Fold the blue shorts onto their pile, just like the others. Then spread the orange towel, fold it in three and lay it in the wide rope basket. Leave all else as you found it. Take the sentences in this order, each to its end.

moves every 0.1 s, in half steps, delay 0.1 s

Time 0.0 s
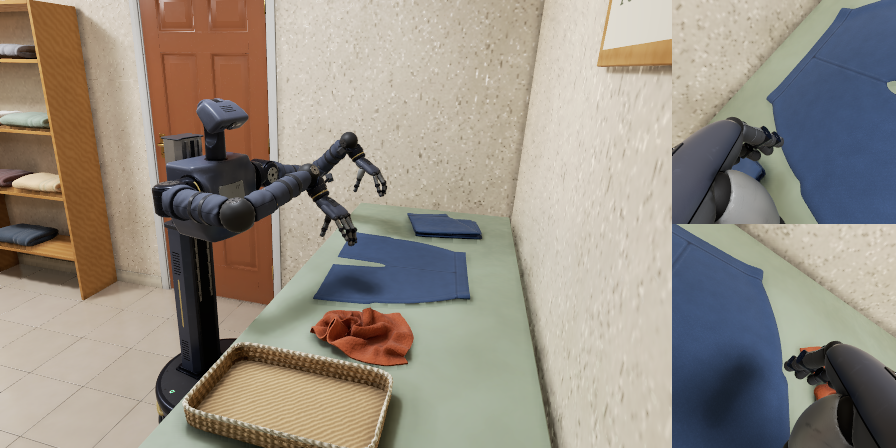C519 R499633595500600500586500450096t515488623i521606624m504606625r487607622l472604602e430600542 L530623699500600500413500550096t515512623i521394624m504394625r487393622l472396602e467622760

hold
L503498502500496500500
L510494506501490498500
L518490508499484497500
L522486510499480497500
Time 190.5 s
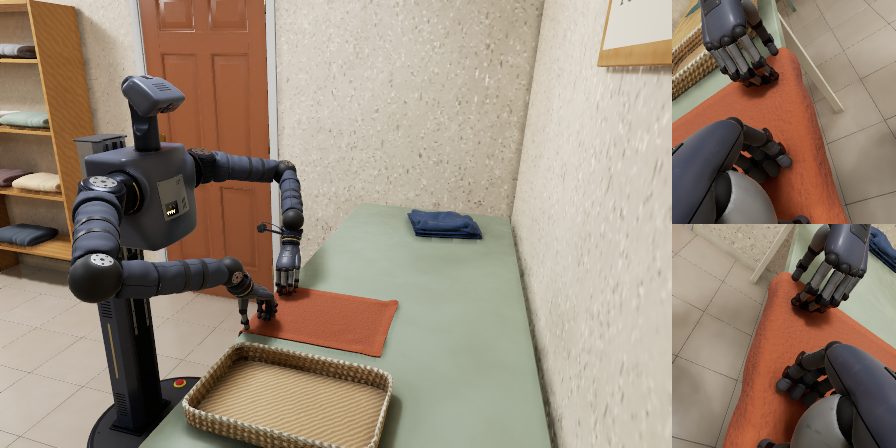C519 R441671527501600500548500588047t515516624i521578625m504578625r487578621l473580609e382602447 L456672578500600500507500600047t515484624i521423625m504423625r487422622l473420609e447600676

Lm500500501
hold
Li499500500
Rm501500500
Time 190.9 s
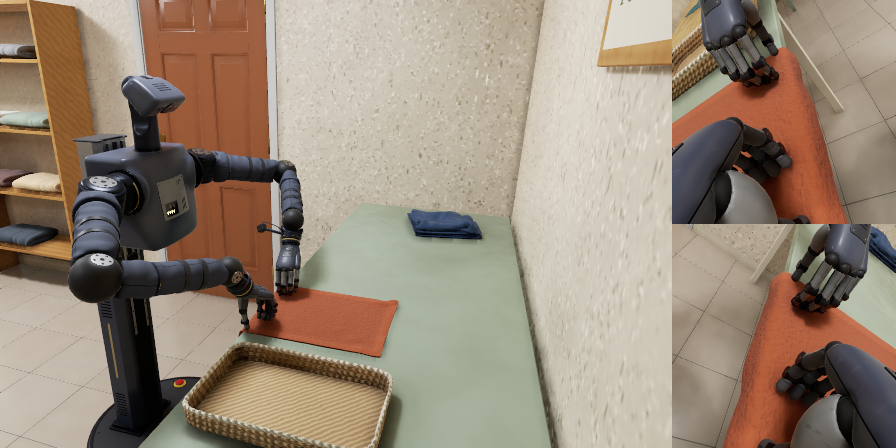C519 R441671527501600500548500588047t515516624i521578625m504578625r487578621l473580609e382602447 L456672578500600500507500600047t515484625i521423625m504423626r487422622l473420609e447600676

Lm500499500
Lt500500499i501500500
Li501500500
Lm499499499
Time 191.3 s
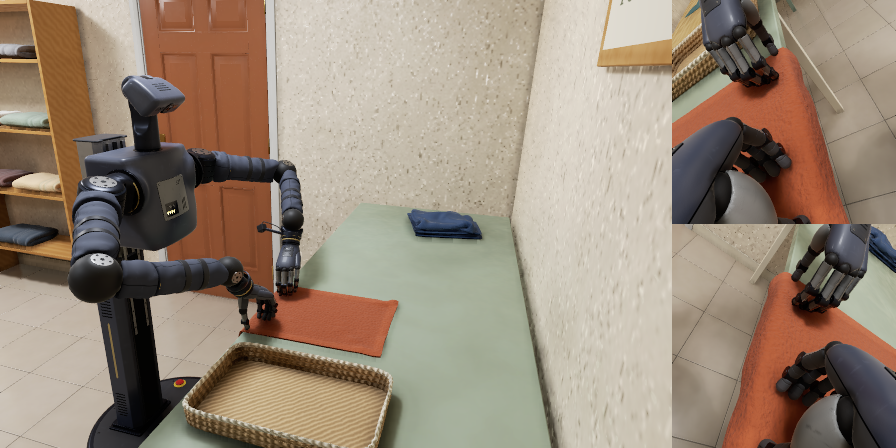C519 R441671527501600500548500588047t515516624i521578625m504578625r487578621l473580609e382602447 L456672578500600500507500600047t515484625i520423625m504423626r487422622l473420609e447600676

hold
hold
Rm499500500
Lm501500500
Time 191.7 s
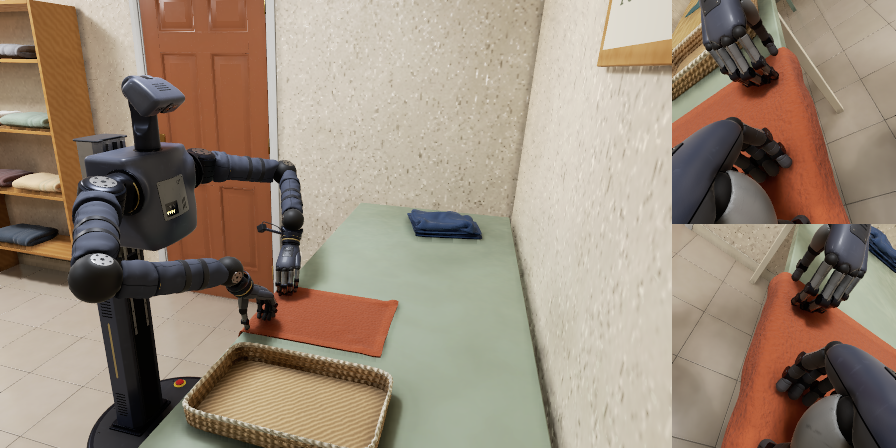C519 R441671527501600500548500588047t515516624i521578625m504578625r487578621l473580609e382602447 L456672578500600500507500600047t515484624i521423625m503422625r487422622l473420609e447600676

Rt501500500
hold
Ri499500500 Li500499500
hold
hold
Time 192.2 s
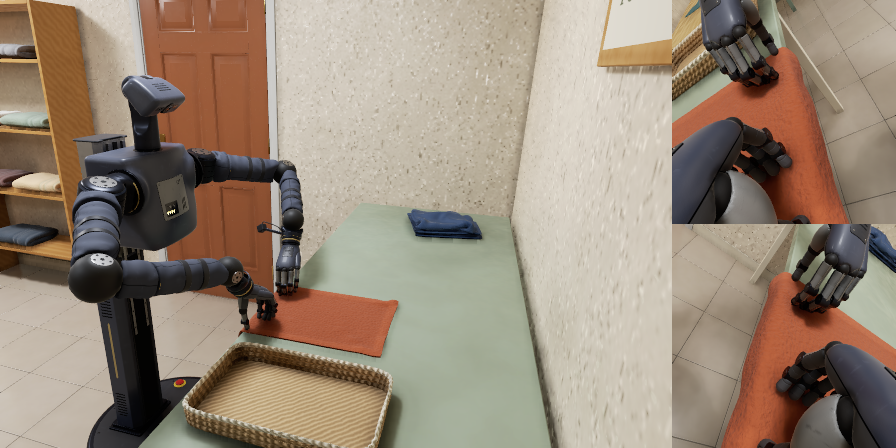C519 R441671527501600500548500588047t515516624i521578625m504578625r487578621l473580609e382602447 L456672578500600500507500600047t515484624i521422625m504422625r487422622l473420609e447600676

R500496500m501500500 L500496500i499500500
R503490499i500500501 L503488499
R505484499500502500500 L505484499500498500500
R509480496500504500500i501500500 L508482498500496500500
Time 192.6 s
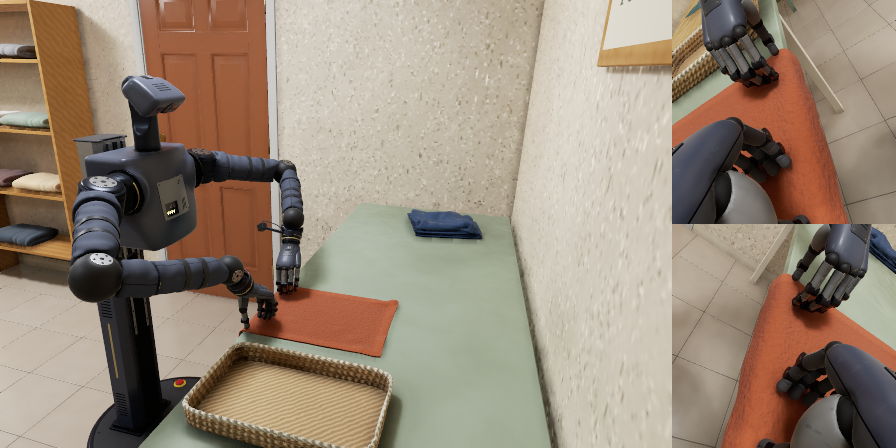C519 R442670527500600500548500588047t516516624i520578626m504578625r487578621l473580609e382601447 L457670578500600500507500600047t515484624i520422625m504422625r487422622l473420609e447599676

R515480495500506500500t499500500 L514480496500494500500i501500500
R519482495500508500500 L519480495500494500500
R525482493500510500500 L526482492500490500500
R533482491500512500500 L533484491500488500500
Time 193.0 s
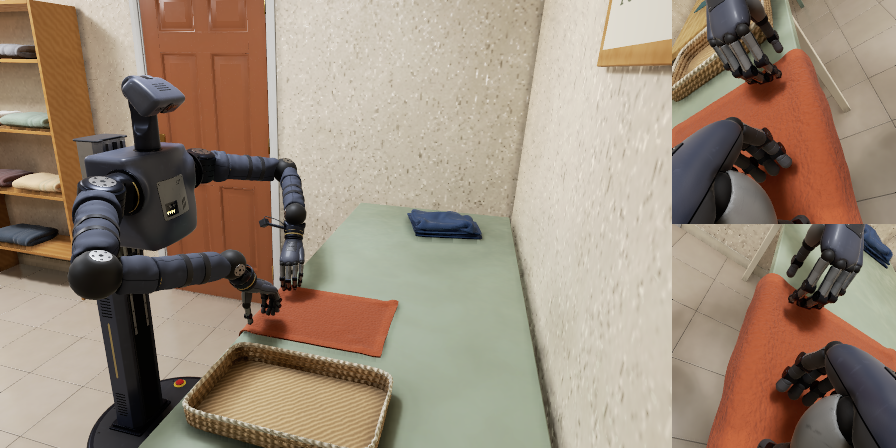C519 R445666526500600500552500585047t515516624i521578626m504578625r487578621l473580609e382600447 L460666577500600500503500600047t515484624i521422625m504422625r487422622l473420609e448598676

R540484486500514500500 L540484491500486500500
R548486484500518500500 L546484488500482500500
R556488484500520500500 L555486485500478500500
R562490480500522500500 L563490483500476500500
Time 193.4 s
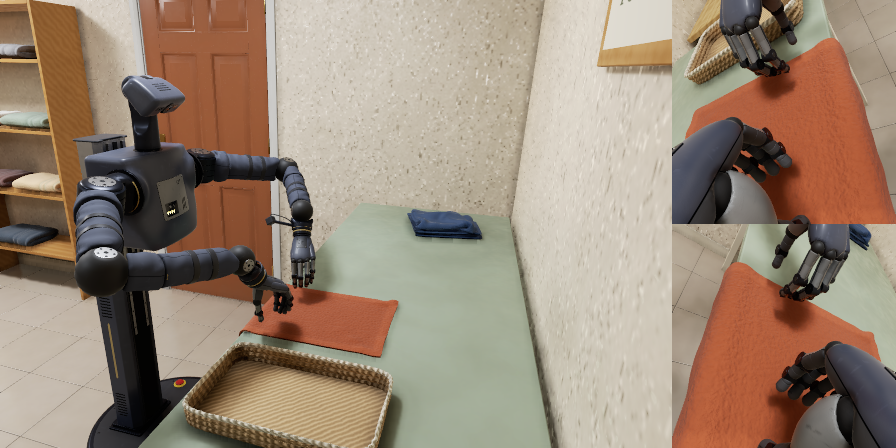C519 R454663524500600500562500579047t515516624i521578625m504578625r487578621l473580609e385599448 L469663574499600500490500600047t515484624i521422625m504422625r487422622l473420609e449597674

R569492477500526500500e529492514 L571492481500474500500e518492473
R576492477498528499500 L576492479500472500500e519490467
R581494475498530499500 L582494478499470497500
R585498473500532500500 L585496477499468497500
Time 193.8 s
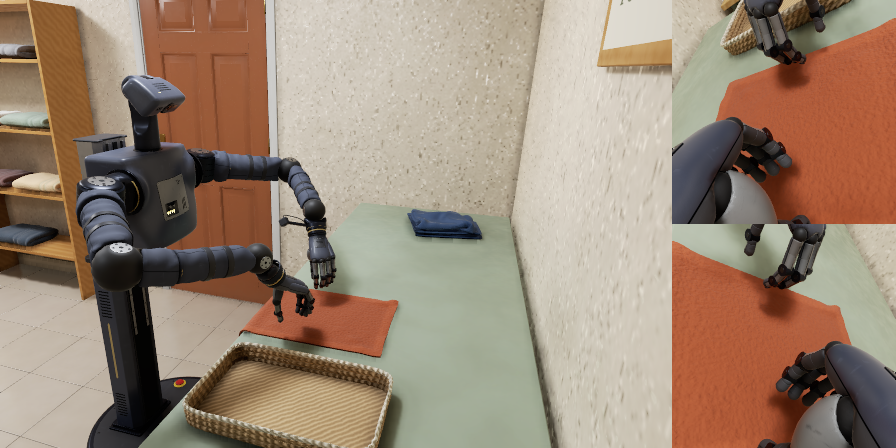C519 R469661519500600500576500565047t515516624i521578625m504578625r487578621l473580609e391597451 L484661570499600500471500596047t515484624i521422625m504422625r487422622l473420609e453596668

R588500472501534498500 L587498477500468500500
R588500472499534497500 L587502477500468500500
R585504473498532499500 L585504477501468498500e519498446
R582506474500530500500 L582506478501468498500
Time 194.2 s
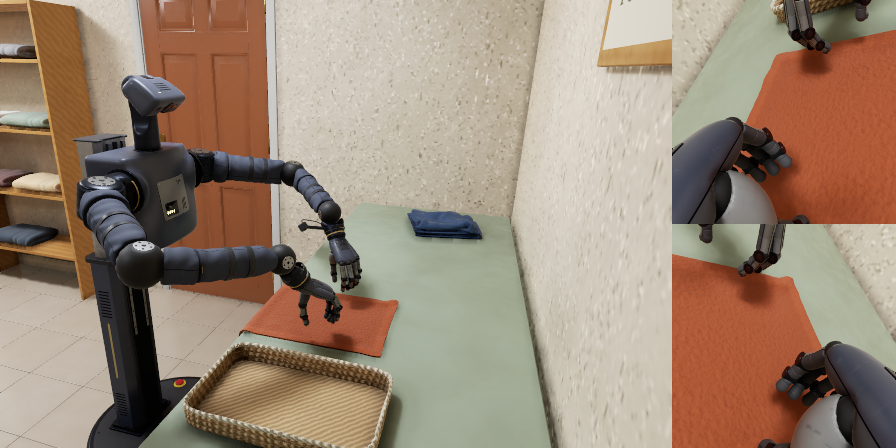C519 R488661513500600500589500545047t515516624i521578625m504578625r487578621l473580609e400599457 L503661566499600500449500586047t515484624i521422625m504422625r487422622l473420609e457597658

R577508475500530500500e544500539 L579506479499470497500
R570510478498528499500 L571510481499474497500
R564510481498524499500 L565512484501476498500
R556512484498520499500 L556514486500478500500
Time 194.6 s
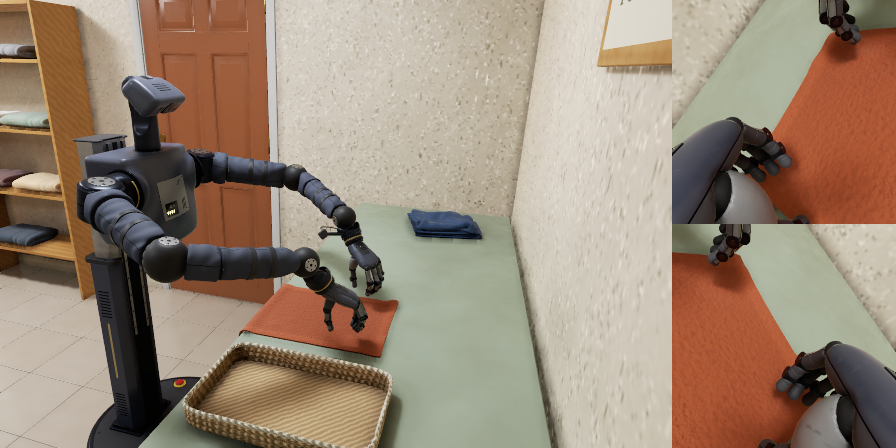C519 R504663508499600500597501525047t515516624i521578625m504578625r487578621l473580609e409599466 L519663561500600500432500574047t515484624i521422625m504422625r487422622l473420609e460597646

R548514484499518497500 L547516486500482500500
R542516487499516497500 L539516488501484498500
R534518489500514500500 L533518491501488498500
R526518492500510500500 L527518493499490497500
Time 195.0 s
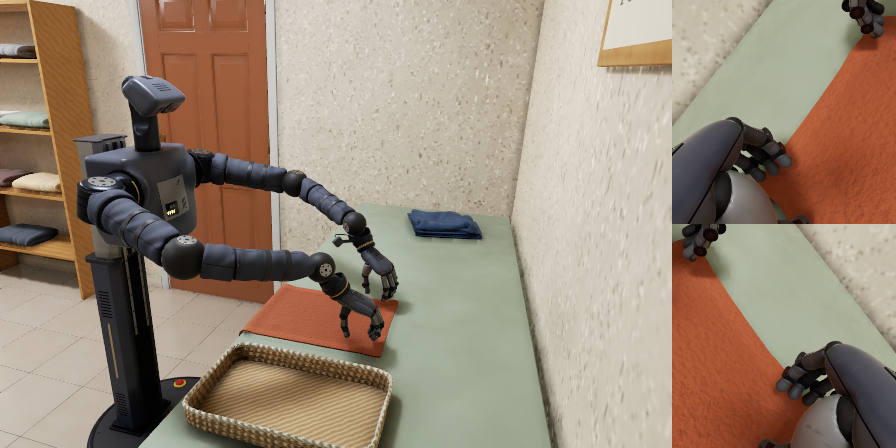C519 R514666505500600500599500512047t515516624i521578625m504578625r487578621l473580609e416602474 L529666559499600500423499564047t515484624i521422625m504422625r487422622l473420609e461600636

R520518493498508499500 L521518496498492499500
R515518495 L514518496500494500500
R509518496500504500500 L508518498
R505518499 L506518497501498498500
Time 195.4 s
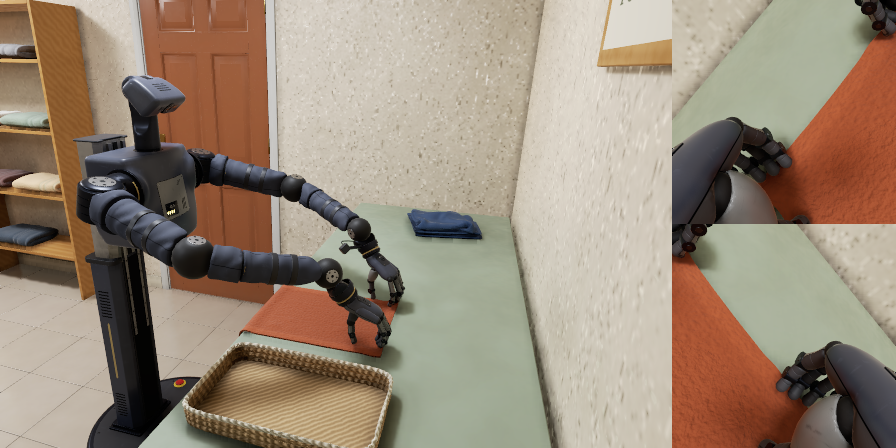C519 R518670504500600500600500507047t515516624i521578625m504578625r487578621l473580609e419604480 L533670558499600500420500560047t515484624i521422625m504422625r487422622l473420609e461603630

R503512499 L504512500
hold
R500506500m499501501 L500504500t500500501m500500501
Rt501500500 Lt500500501
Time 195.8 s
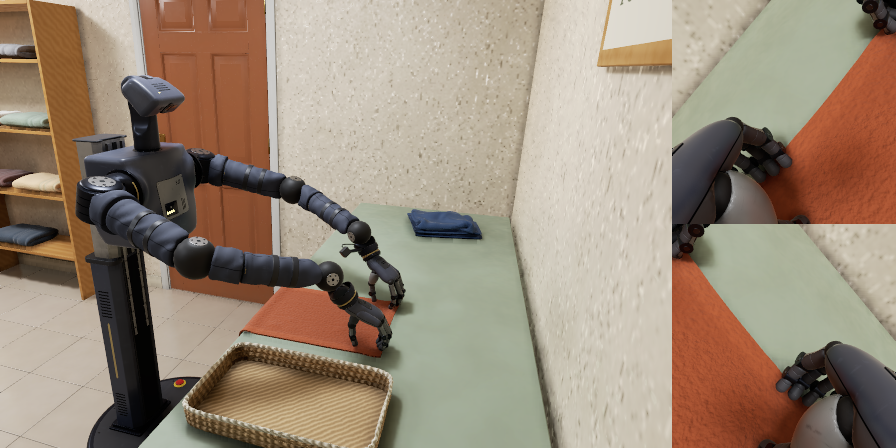C519 R519671504500600500600500506046t515516624i521577625m504577625r487578621l473580609e419605482 L534672558500600500419500559047t515484624i521422625m504422625r487422622l473420609e460604628

Li499500500
hold
R500506500500500500500i500501500 B501500500
Lm499500500 B503500500
Rt501501500i500502500 B504500500
B505500500
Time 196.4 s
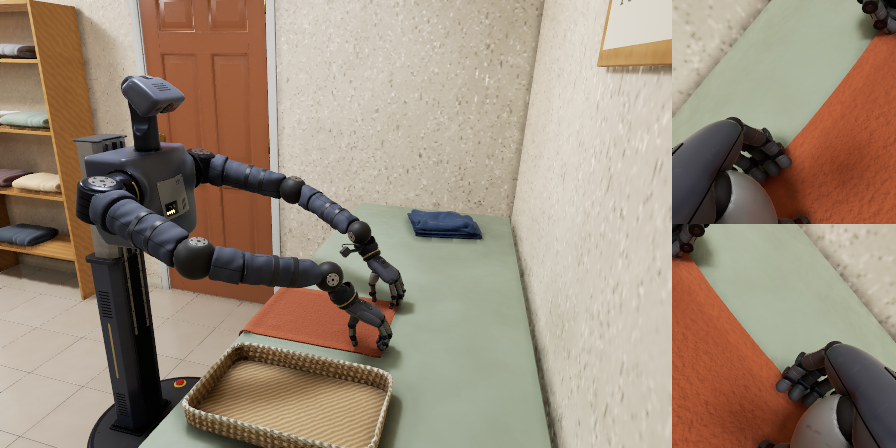C519 R519671504500600500600500506047t515515624i521577625m504577625r487578621l473580609e420606481 L534672558500600500419500559047t515484625i521422625m504423625r487422622l473420609e461604627

Rm500502500 B506500500
Lm500499500 B508500500
Lt500499499 B509500500
Rt499502500i499502500 Lt500498499i501499500 B509500500
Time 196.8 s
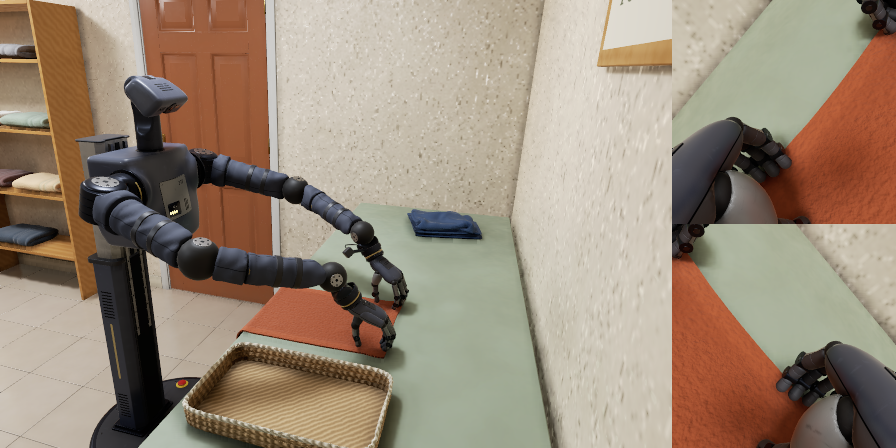C519 R522671503500600500600500506047t516515624i521578625m504577625r487578621l473580609e422606481 L537672557500600500419500559047t515485625i520423625m503423625r487422622l473420609e463604627

Lm501499500 B509500500
Rm501502501 Li501499501 B510500500
B511500500
Lm500499501 B511500500
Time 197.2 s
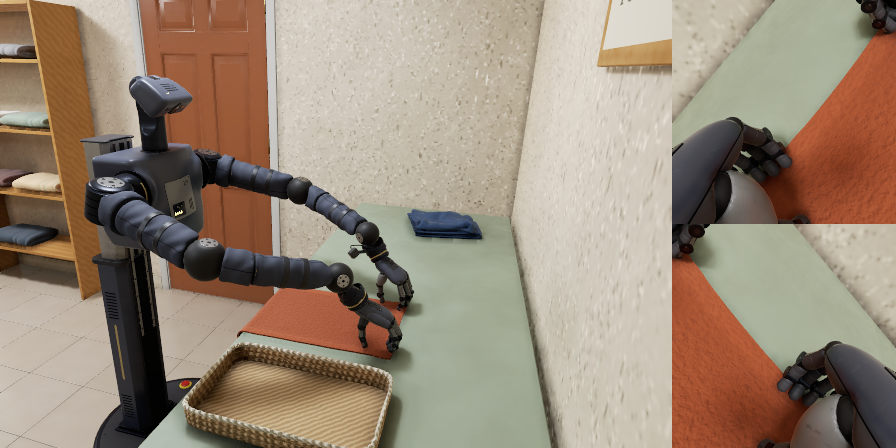C519 R526671502500600500600500506047t515516624i520578625m504578625r487578621l473580609e426606480 L541672556500600500419500559047t515484624i521422625m504423625r487422622l473420609e467604626

Ri501501501 B511500500
Ri501500501 B510500500
Lt500499501 B510500500
Rm499501500 Li499499500 B510500500
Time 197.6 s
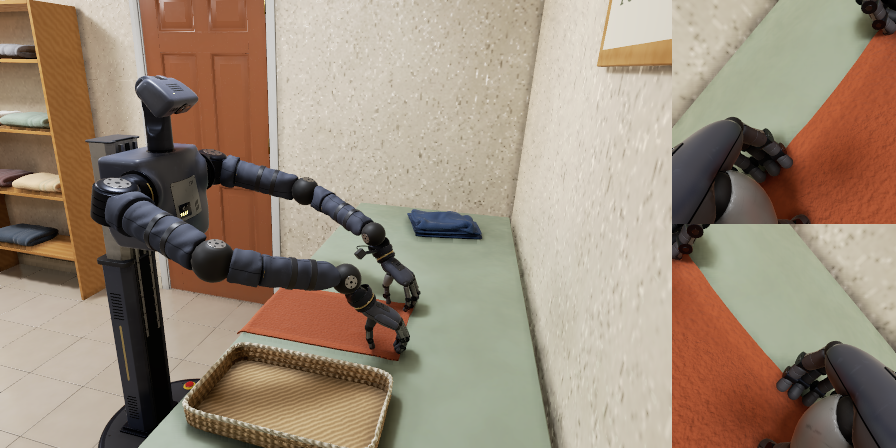C519 R530671501500600500600500506047t515516624i521578626m505578625r487578621l473580609e431606479 L545672555500600500419500559046t515484624i522423626m504422626r487422622l473420609e472604625

Ri500501500 Li499498499 B509500500
B508500500
B507500500
Lm499499500 B507500500
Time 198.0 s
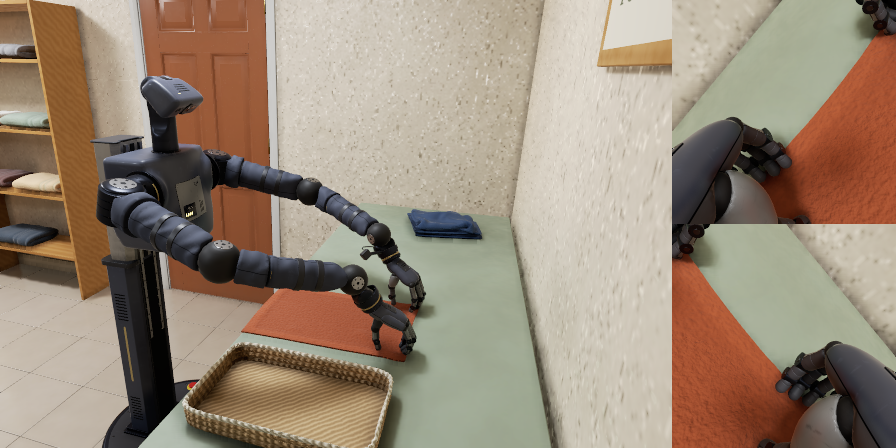C519 R534671500500600500600500506046t515516624i521577626m504578625r487578621l473580609e435606477 L549672553500600500419500559047t515484625i521422625m504422626r487422622l473420609e476604623

Ri500502500 B505500500
Lt499499499 B504500500
Li500500501 B503500500
hold
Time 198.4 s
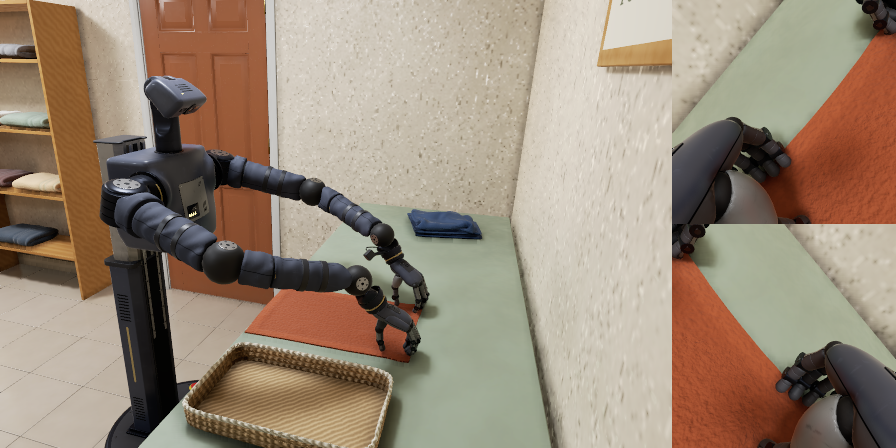C519 R536671499500600500600500506046t515516624i521577626m504578625r487578621l473580609e437605477 L551672553500600500419500559047t515484625i521421625m504423625r487422622l473420609e478604623

B505500500
Ri500502500m500501501 Li501500500m500498500 B517500500
B532500500
Rt500500499i500501499 Lt501500501m501500500 B539500500
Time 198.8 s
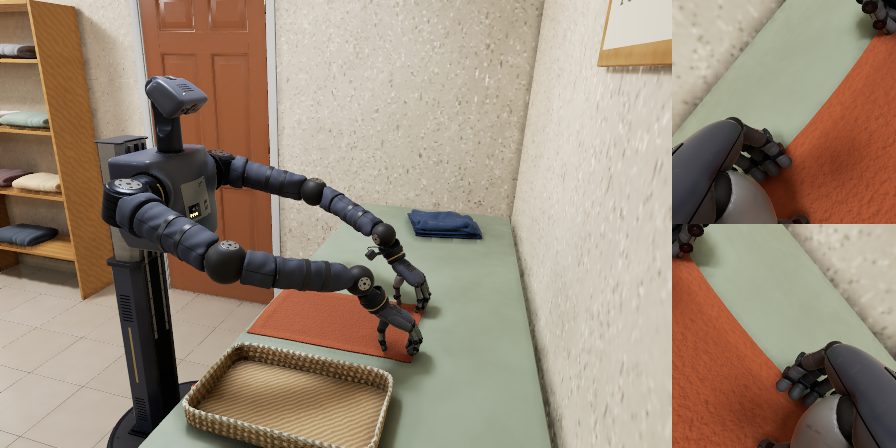C519 R538671498500600500600500506047t515516624i521578626m504578625r487578621l473580609e440606476 L553671552501600500419501559047t514484624i521422626m503422625r487422622l473420609e481604622

Rt500499500i500499500 B535500500
Rm500501500 Lt501500500i499500500 B522500500
Rt500501500 Li499499500
Rt500502500
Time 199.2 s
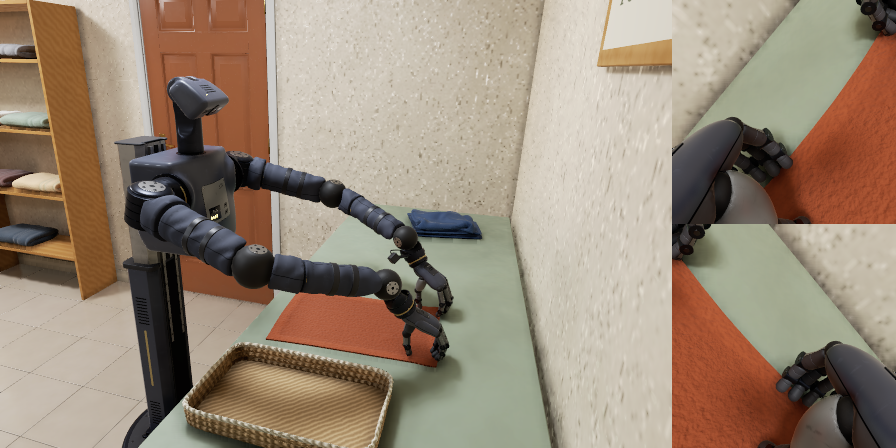C519 R553672495500600500600500506047t515514624i521577625m504576625r487578621l473580609e453605472 L569672548500600500419500559047t515485625i521423625m504423625r487422622l473420609e494604618

Rt500502500m500502501 Lt500499500i500499500
Rm500501500 Li500499500m499500500
hold
hold
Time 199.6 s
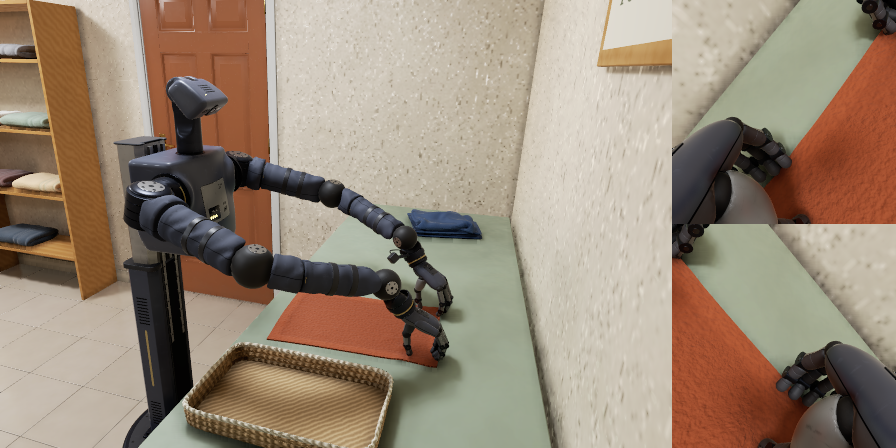C519 R553671495500600500600500506047t515516624i521578626m504578625r487578621l473580609e453606472 L568672548500600500419500559047t515484624i521422625m504422625r487422622l473420609e494604618

R503494499500502500500t500504500i500497499m500497500r500496500l500497500 L502494501500496500500t500496500i500503500m500504500r500504500l500503500
R504488498499504502500t501511499i500494499m500497500r500494500l500494500 L502488501502492501500t500489499i500506500m500503500r500506500l500506500
R505482496501506503500t502522495i499488498m500494499 L505480503501488503500t501477495i500512498m501506498
R505476496501508503500t502529492i499484497m500492498r500495500l500495500 L507474504501486503500t502472492i500515497m501508498r500505500l500505500
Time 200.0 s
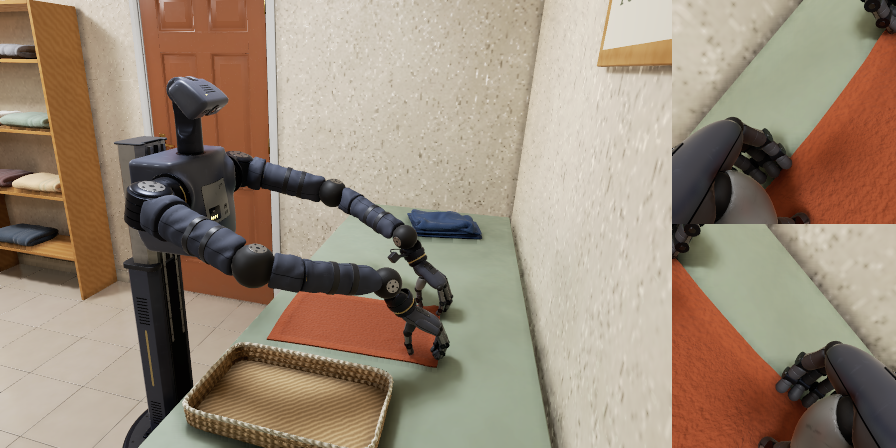C519 R553670494500600500600500505041t515520624i521575625m504576625r487575621l473577609e453605472 L568671548500600501418500557041t515480624i521425625m504425625r487425622l473423609e494603619

R508474491499508502500t499493501i500502501m500499500r500501500l500502500 L509472508501486503500t500507501i500498500m500500501r500499500l500498500
R511474488499508502500m500502501 L509476508501486503500t499517504
R510480487501506503500l500503500 L512480507502488501500r500497500
R506490494 L507490504
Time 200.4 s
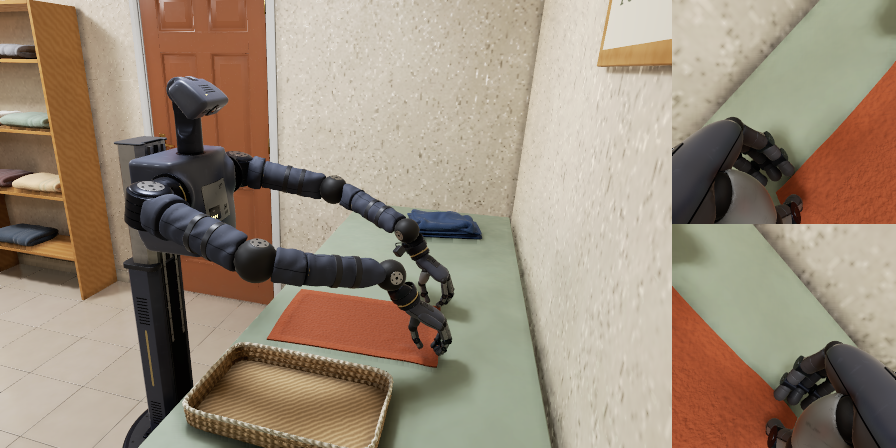C519 R555665492498600500600502499029t515528623i521570625m504573625r487573621l473576609e455602474 L570665550498600501412498548029t516472623i521430625m504427625r487427622l473424609e495600618

R501498498500502500500 L502498501500498500500
hold
R500500500
hold
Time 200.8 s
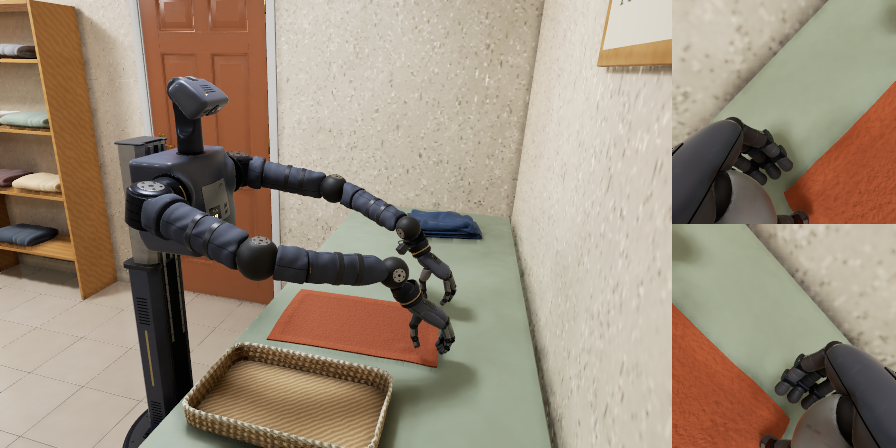C519 R555664492497600501600503497039t515520624i521573625m504574625r487574621l473577609e455601474 L571664550498600501411498546039t515480625i521427625m504426626r487426622l473423609e495599618

hold
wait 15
R501506498500502500500 L500506500500498500500
R503512495 L500512500500496500500
R503518495500504500500 L501518498500496500500
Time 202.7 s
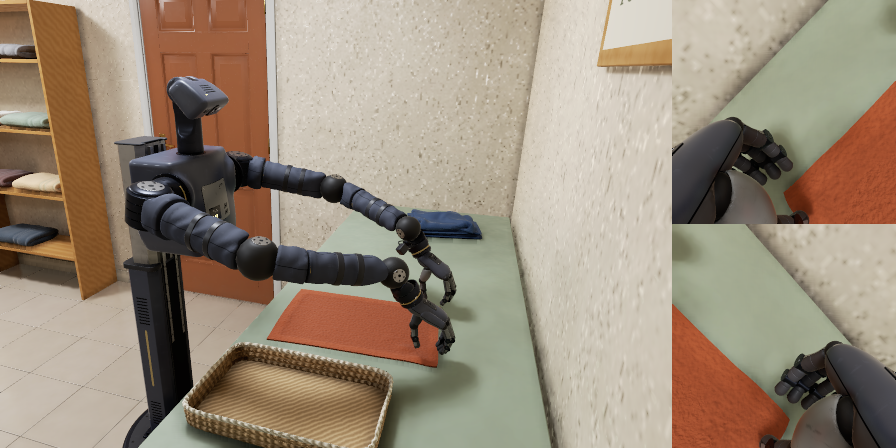C519 R556664491498600500600502497039t515520624i521573625m504574625r487574621l473577609e455602475 L571664550498600501411498545039t515480625i521427625m504426626r487426622l473423609e495600617

R504520493500506500500 L503522499500496500500
R504522493 L502522501500494500500
R507522492498504499500 L502520501500494500500
R506520494498504499500 L501518498501494498500
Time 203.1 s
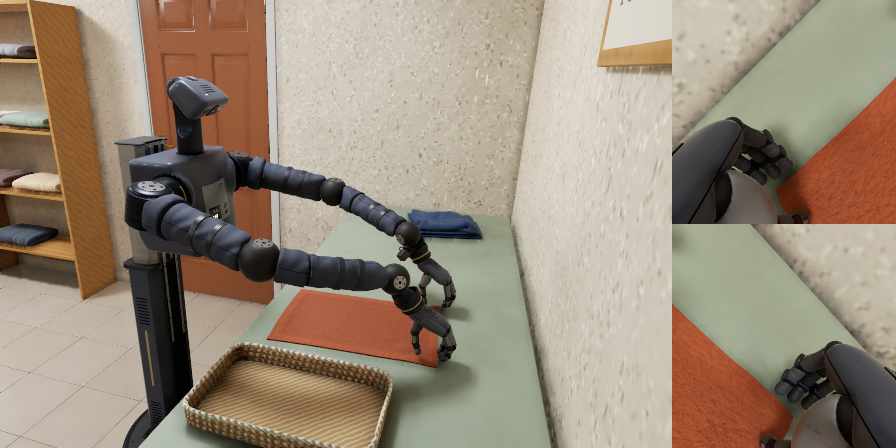C519 R557669490497600501600503494039t515520624i521573625m504574625r487574621l473577609e456604477 L571669550498600501409497542039t515480625i521427625m504426626r487426622l473423609e494602615

R503516495500504500500 L501516498
L500510500500498500500
R500502500
hold
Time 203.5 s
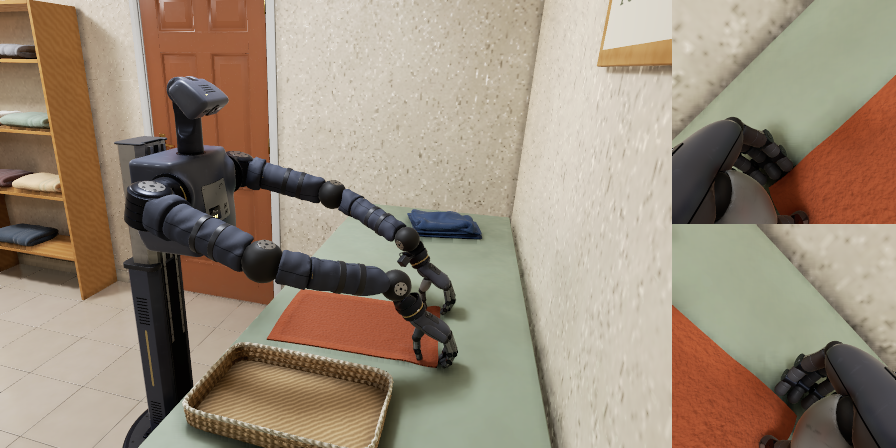C519 R557672489498600500600502491039t515519624i521573625m504574625r487574621l473577609e457605480 L571672550498600501408498539039t515480624i521427625m504426626r487426622l473423609e494603614

hold
R498502499t500505500i500495500m500495500r500495500l500495500 L497502501t500494500i500504500m500506499r500505500l500504500
R497502501
R496502500t500505500i500495500m500495500r500495500l500495500 L496502502m500506500r500505500l500504500
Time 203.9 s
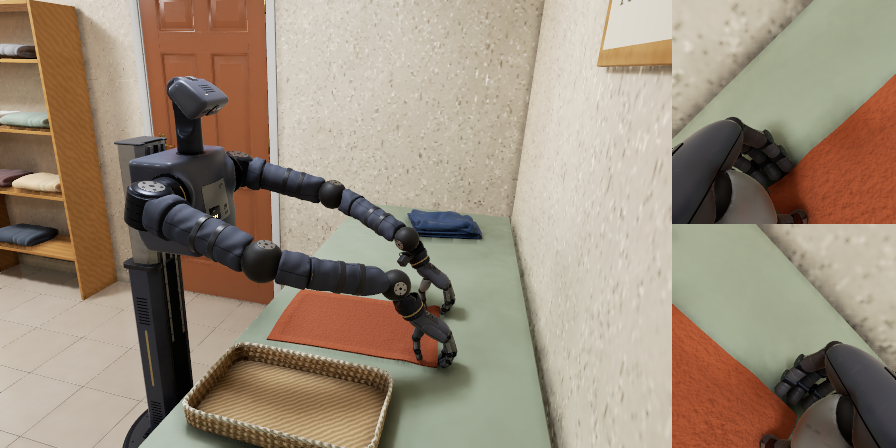C519 R557672489498600500600502491036t515521624i521571626m504572625r487572621l473574609e457606479 L571672550498600501408498539035t515478625i521428625m504429625r487428622l473425609e494604614

R496502500t500505500i500494500m500495500r500495500l500495500 L496502502t500495500i500504500m500505500r500505500l500504500
Ri500495500m500495500r500495500l500495500 L497502501t500495500i500504500m500505500r500505500l500504500
R497502498t500504500i500494500m500495500r500495500l500495500 L497502501m500505500r500505500l500505500
R496504500t500505500i500494500m500495500r500495500l500495500 L497502501t500495500i500504500m500505500r500505500l500505500
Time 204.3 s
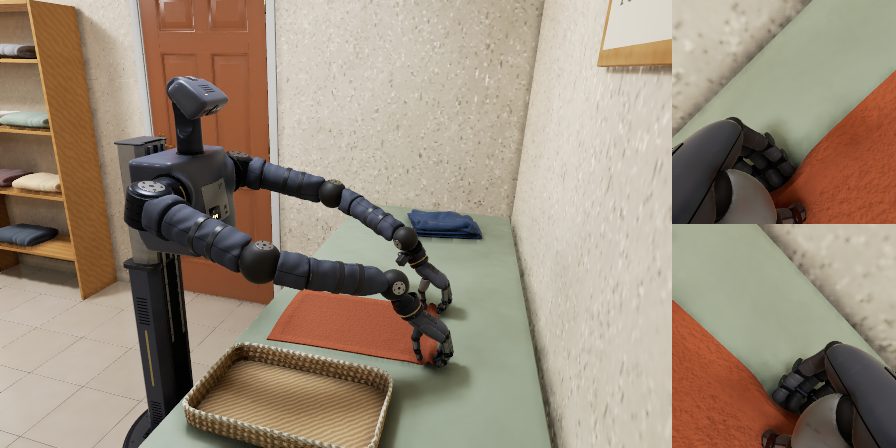C519 R556672489498600500600502491025t515525624i521565626m504565625r487566621l473568609e456605478 L570672551498600501408498539024t515473625i521433625m504435625r487434622l473430609e494603615

R496504500i500494500m500495500r500495500l500495500 L497502501t500495500i500504500m500505500r500505500l500505500
R496502500t500505500i500494500m500495500r500495500l500495500 L496502502t500495500i500504500m500505500r500505500l500505500
Rt500505500i500494500m500495500r500495500l500495500 L496502502t500494500i500504500m500505500r500505500l500506500
R497504501t500505500i500494500m500495500r500495500l500495500 L497502501t500494499i500504500m500505500r500505500l500506500
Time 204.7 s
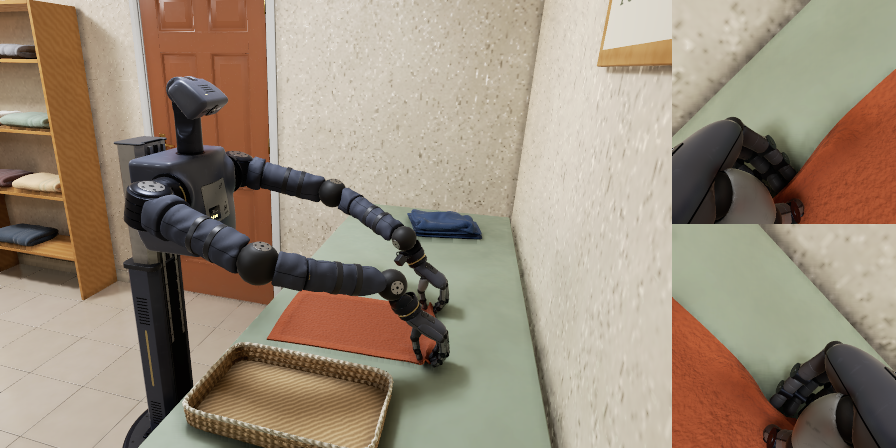C519 R555672489498600500600502491014t515530624i521558626m504559625r487560621l472562609e455605476 L569672551498600501408498539014t515468625i521437625m504441625r487440622l472436609e494603617

R496504500t500506500i500493500m500495500r500495500l500495500 L497502501t500494500i500504501m500505500r500506500l500506500
R496504500t501506500i500493499m500495500r500495500l500495500 L497502501t500494500i500504500m500505500r500506500l500506500
R497504498t501506500i500493498m500495500r500495500l500495500 L497502501t500495500i500505500m500506500r500506500l500506500
Rt501507499m500495500r500495500l500495500 Lt501493499i500507499m500506499r500506500l500506500
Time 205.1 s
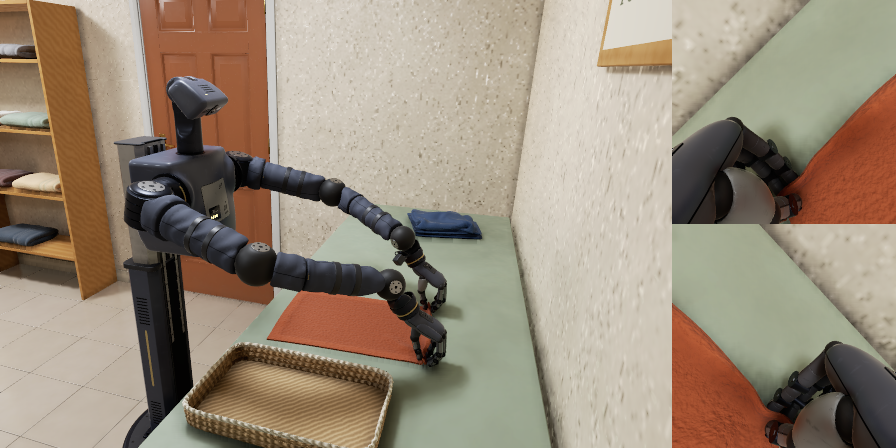C519 R554671490498600500600502491004t515534625i521552626m504554626r487554622l472556609e454605475 L568672551498600501408498539005t514463625i521442626m504446626r487447622l472444610e494603618

Rt500504499i500497499m500494500r500495500l500495500 Lt501491499m500507499r500505500l500506500
Rt500509498i499495499m500498499r500496500l500495500 Lt501495499i500506499m500503498
Rt502521493i498488496m501495497 Lt501496499i500507499
Rt503532487i498482493m501492495 Lm501503498
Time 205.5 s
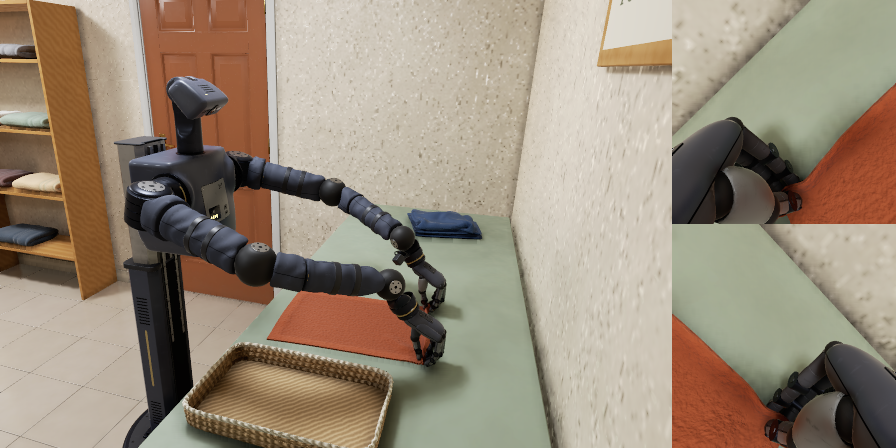C519 R554671489498600500600502491002t515534625i521551626m504551626r487548622l472550609e454605474 L568672551498600501408498539002t515463626i521445626m503447627r487453622l472451610e494603619

Rt504536483i498481491m501490494
Ri499481491 Lt501483495i499508497m501506498
Rm501491495 Lt503471489i499514494m501509496
R500504500 Lt504462482i498519491m501511494
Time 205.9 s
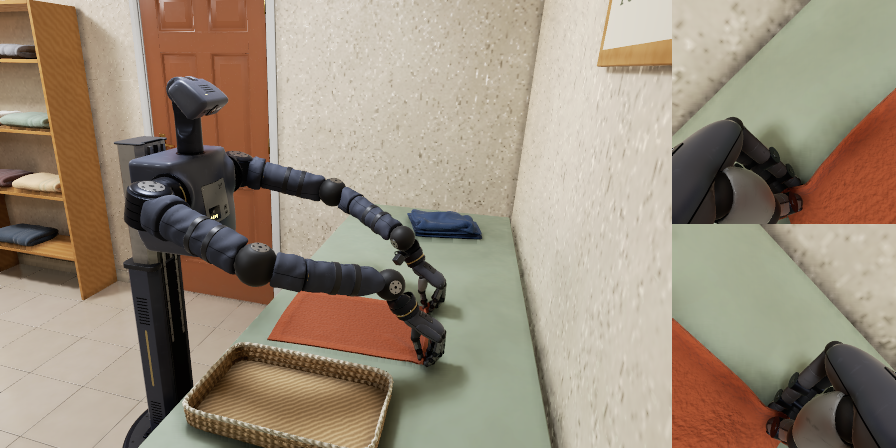C519 R554671489498600500600502491000t515537625i521552626m504551626r487547622l472549609e454605474 L568672551498600501408498539001t515463626i521447626m504448627r487453622l472451610e494603619

hold
R499502502t504533484 L500502500
R495494501499500497500 L495494504499500497500
R487484502499500495500 L490484506499500495500
R482476503500500493500 L483476506497500494500
